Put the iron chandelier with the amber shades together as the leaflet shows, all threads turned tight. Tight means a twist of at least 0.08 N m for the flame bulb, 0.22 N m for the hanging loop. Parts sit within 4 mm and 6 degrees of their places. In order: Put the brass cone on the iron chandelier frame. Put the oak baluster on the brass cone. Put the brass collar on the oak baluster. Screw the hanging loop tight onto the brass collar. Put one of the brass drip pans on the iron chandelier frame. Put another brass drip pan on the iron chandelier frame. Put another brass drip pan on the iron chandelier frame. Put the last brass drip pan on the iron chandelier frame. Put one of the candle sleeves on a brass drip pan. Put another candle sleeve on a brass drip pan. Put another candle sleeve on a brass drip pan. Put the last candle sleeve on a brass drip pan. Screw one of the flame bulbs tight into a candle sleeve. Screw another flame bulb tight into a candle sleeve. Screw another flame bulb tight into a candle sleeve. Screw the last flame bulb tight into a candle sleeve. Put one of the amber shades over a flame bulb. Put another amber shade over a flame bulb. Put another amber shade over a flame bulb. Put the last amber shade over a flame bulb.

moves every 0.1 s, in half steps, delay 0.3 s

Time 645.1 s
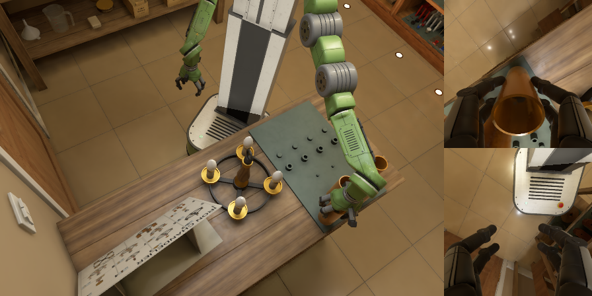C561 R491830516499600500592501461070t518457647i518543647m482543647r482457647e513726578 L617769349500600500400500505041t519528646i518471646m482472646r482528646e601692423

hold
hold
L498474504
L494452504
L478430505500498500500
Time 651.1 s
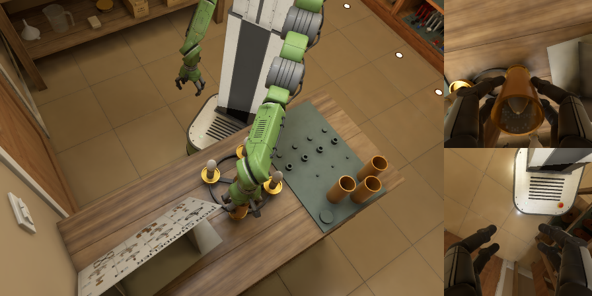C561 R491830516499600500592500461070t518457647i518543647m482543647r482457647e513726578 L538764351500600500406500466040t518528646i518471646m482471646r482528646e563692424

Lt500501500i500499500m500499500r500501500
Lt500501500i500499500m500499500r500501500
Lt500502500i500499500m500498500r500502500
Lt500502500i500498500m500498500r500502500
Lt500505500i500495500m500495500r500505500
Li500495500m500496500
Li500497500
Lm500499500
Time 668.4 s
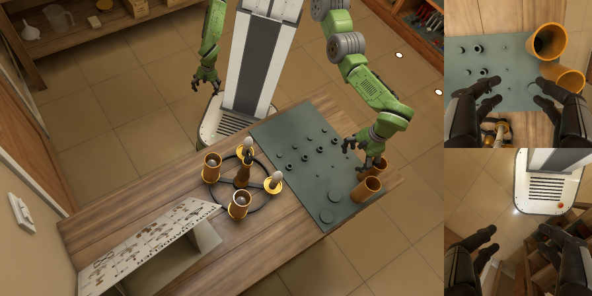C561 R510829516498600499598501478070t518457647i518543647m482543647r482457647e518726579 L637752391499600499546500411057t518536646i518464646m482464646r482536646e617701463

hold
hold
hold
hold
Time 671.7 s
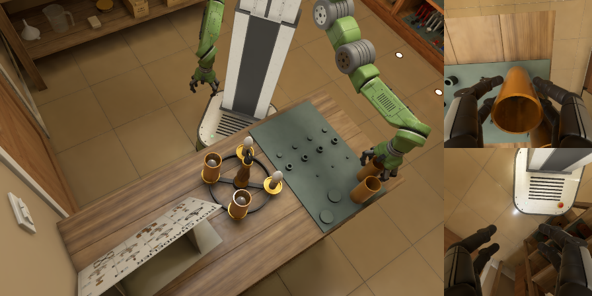C561 R508830514499600500597501478070t518457647i518543647m482543647r482457647e518726579 L660769389500600500546500411047t518531646i518468646m482468646r482532646e628704459

Lt500493498i500509498m500511497r500491497
Lt500488497i500516496m500517496r500484495
Lt500488497i500517495m500517495r500483495
Lm500516496
Li500516496m500516496
L498496504
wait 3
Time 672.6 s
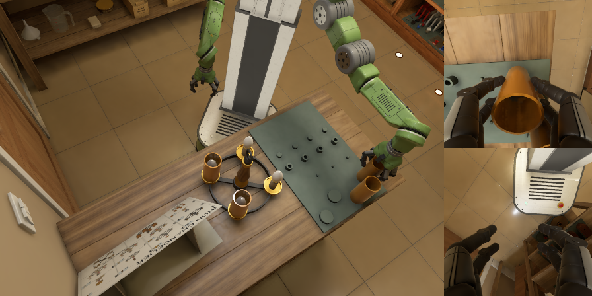C561 R508830514499600500597501478070t518457647i518543647m482543647r482457647e518726579 L660769389500600500546500411040t519528646i518472646m482472646r482527646e628704459

L498472502
L496446502
L488420502
L474404505
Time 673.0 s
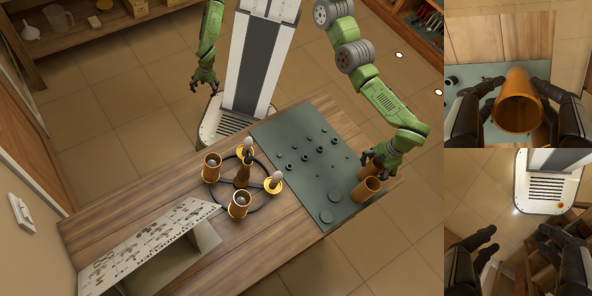C561 R508830514499600500597501478070t518457647i518543647m482543647r482457647e518726579 L660769389500600500546500411040t519528646i518472646m482472646r482527646e628704459

L452402505500496502500
L432414508502494502500
L416430506502494500500
L406444504502492500500
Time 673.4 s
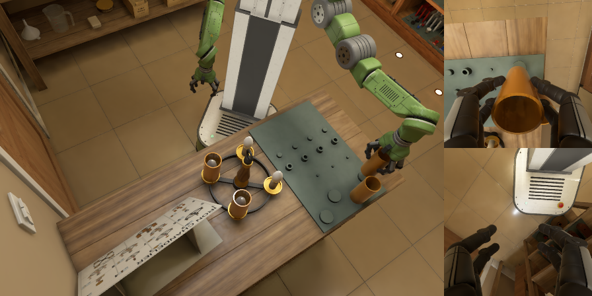C561 R508830514499600500597501478070t518457647i518543647m482543647r482457647e518726579 L656751389501600499546499411040t519528646i518472646m482472646r482527646e626699460

L398454505502490502500
L396458503502492502500
Re500500500 L396460499500492500500e460474501
Re500500500 L394464493500490500500e460466497
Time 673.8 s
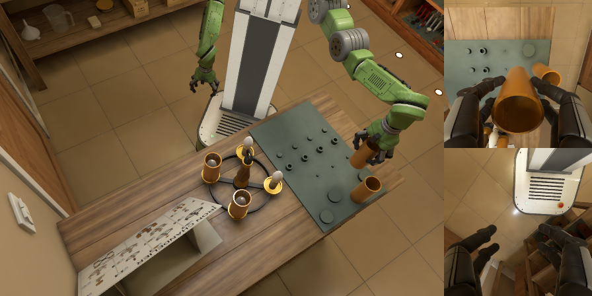C561 R508830514499600500597501478070t518457647i518543647m482543647r482457647e518726579 L638738390500600500551499414040t519528646i518472646m482472646r482527646e619695462

L394466491502490502500e462470487
Re500500500 L396468487502492502500e462468483
R500500502 L397470481500492502500e461470479
L397472477500490500500e459476471
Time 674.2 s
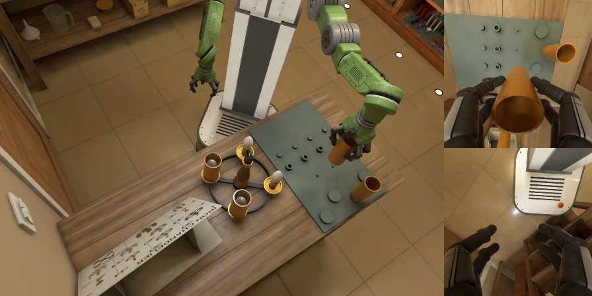C561 R508830514499600500597501478070t518457647i518543647m482543647r482457647e518726579 L615730388501600500557499418040t519528646i518472646m482472646r482527646e610690462

L397478473500490500500e457482467
L397486471498492502500
L399500471498492502500
L409516472498492502500
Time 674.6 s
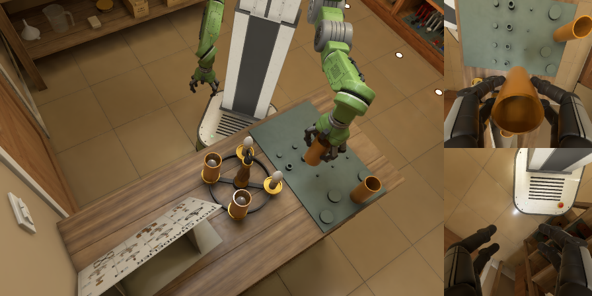C561 R508830514499600500597501478070t518457647i518543647m482543647r482457647e518726579 L593724383501600501562500422040t519528646i518472646m482472646r482527646e602684457

L438532482498494502500
L468538491
L490526498
hold
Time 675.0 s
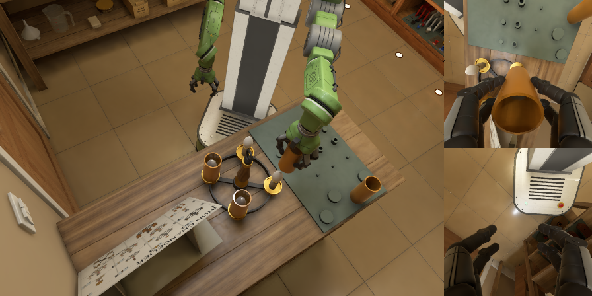C561 R508830514499600500597500478070t518457647i518543647m482543647r482457647e518726579 L572726376500600501567500426040t519528646i518472646m482472646r482527646e592683449

hold
hold
hold
hold
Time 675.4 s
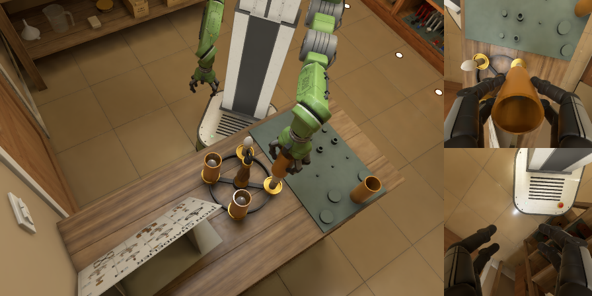C561 R508830515499600500597500478070t518457647i518543647m482543647r482457647e518726579 L570731375500600500567500426040t519528646i518472646m482472646r482527646e589686448

L502500502
L502500502
hold
L502498502
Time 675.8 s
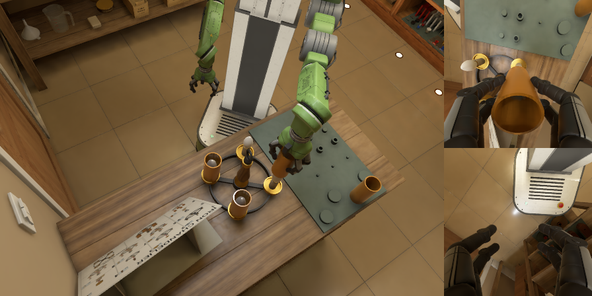C561 R508830515500600500597500478070t518457647i518543647m482543647r482457647e518726579 L570731375500600500567500426040t519528646i518472646m482472646r482527646e590686448

hold
hold
L500516500500500498500
L502538498
L502560500500500498500
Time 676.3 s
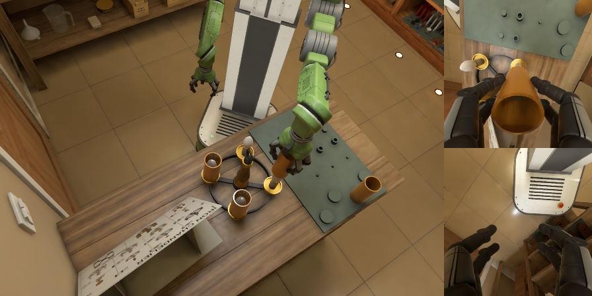C561 R508830515500600500597500478070t518457647i518543647m482543647r482457647e518726579 L570731375500600500567500426040t519528646i518472646m482472646r482527646e590687448

L502572502
L500578504
L500576502
L500566502
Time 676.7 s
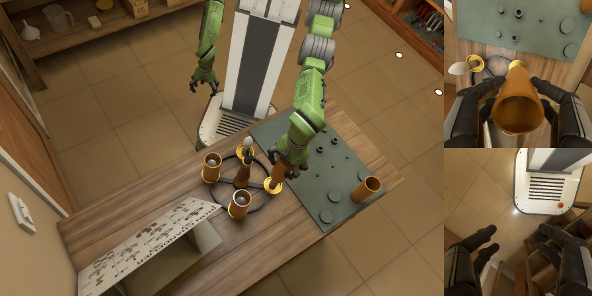C561 R508830515500600500597500478070t518457647i518543647m482543647r482457647e518726579 L570741375501600501567500426040t519528646i518472646m482472646r482527646e590691448

L500550502
L500528504
hold
hold
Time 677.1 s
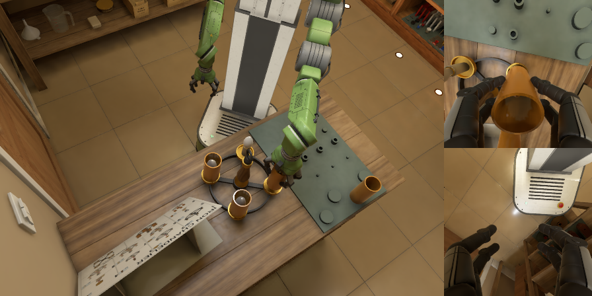C561 R508830514500600500597500478070t518457647i518543647m482543647r482457647e518726579 L570757374501600501567500426040t519528646i518472646m482472646r482527646e590699448

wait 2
L500498502m501516496r501484496
L500502502
L500504502
L500506502
